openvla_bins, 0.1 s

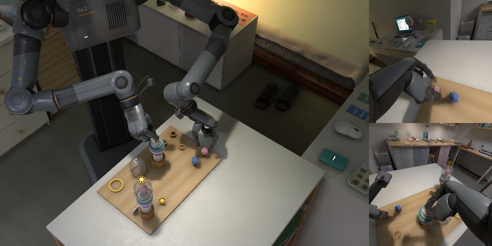R -103 47 1425, 46 53 71, -2 80 -60, 0, tips 15 41 122, 24 49 124, 6 45 62, -14 43 55. L 75 72 1516, -1 88 47, -100 3 -8, 21, tips 17 -21 124, 26 -72 125, 6 -44 75, -13 -40 67. Camera 1279, -1 -65 -76

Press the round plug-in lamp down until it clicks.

128 128 128 128 128 128 0 128 128 128 128 128 128 128 128 129 128 127 129 128 128 128 128 128 128 54 128 128 128 128 128 128 128 128 128 128 128 128
